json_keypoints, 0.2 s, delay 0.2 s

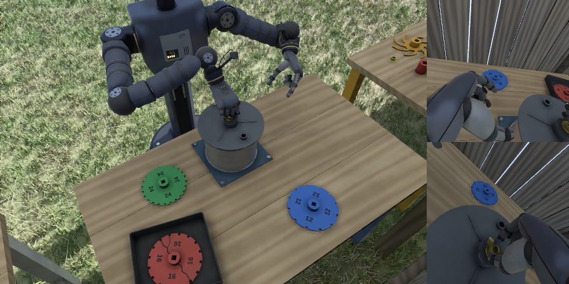R 497 76 228, 0 0 -100, 97 26 0, 7, tips 16 32 124, 16 62 125, 6 45 63, -10 43 56, -22 42 51. L 485 276 272, 27 -72 -64, -94 -35 0, 49, tips 15 -3 124, 15 -91 125, 6 -44 74, -10 -40 66, -22 -39 60. Base. Camera 1188 -210 1022, -59 18 -79, 36 93 -6
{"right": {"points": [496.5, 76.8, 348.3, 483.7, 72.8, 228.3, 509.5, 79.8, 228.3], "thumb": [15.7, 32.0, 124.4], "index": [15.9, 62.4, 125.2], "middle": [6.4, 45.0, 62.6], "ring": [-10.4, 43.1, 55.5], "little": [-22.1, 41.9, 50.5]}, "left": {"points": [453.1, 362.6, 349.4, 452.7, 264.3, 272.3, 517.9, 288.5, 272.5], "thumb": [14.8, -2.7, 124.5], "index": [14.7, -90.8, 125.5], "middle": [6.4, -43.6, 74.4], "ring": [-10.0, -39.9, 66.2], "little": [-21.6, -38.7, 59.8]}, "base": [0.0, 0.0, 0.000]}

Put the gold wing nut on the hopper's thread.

{"right": {"points": [504.3, 78.6, 350.1, 488.2, 73.9, 230.1, 520.7, 82.6, 230.1], "thumb": [15.6, 27.6, 124.0], "index": [16.1, 69.6, 125.6], "middle": [6.4, 45.1, 62.6], "ring": [-10.6, 43.4, 55.4], "little": [-21.6, 41.9, 50.4]}, "left": {"points": [453.5, 362.5, 349.4, 452.9, 264.2, 272.2, 518.3, 288.4, 272.5], "thumb": [15.1, -2.1, 124.3], "index": [14.7, -90.6, 125.5], "middle": [6.4, -43.6, 74.5], "ring": [-10.0, -39.8, 66.1], "little": [-21.3, -38.7, 59.9]}, "base": [-0.1, 0.0, 0.000]}
